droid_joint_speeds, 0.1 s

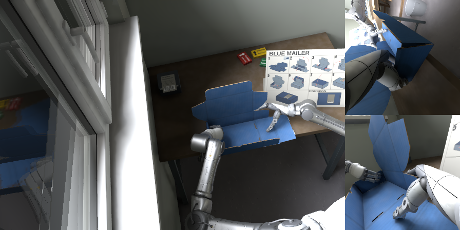R joints 37 25 -34 87 80 -35 21, 697 18 835, -14 85 -51, 93 29 23, 103, tips 9 -7 133, 25 113 134, 6 113 136, -12 113 131. L joints 35 49 -31 99 67 -55 -81, 737 271 845, 74 6 -67, 12 97 22, 9, tips 16 -37 134, 25 -63 133, 3 -60 134, -11 -59 130. Torso joints 666. Base. Camera -125 539 2373, 56 -7 -82, -34 -93 -15

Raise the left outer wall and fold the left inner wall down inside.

[0.00, 0.00, 0.00, 0.00, 0.01, 0.00, -0.01, 0.01, 0.000, 0.000, 0.000, 0.000, 0.000, 0.000, 0.000, 0.000, 0.000, 0.000, 0.000, 0.000, 0.00, 0.00, 0.00, 0.00, 0.00, 0.00, 0.01, 0.99, -0.011, 0.002, 0.001, 0.000, 0.000, 0.000, 0.000, 0.000, 0.000, 0.000, 0.000, 0.000, -0.001, 0.000, 0.000, 0.00]
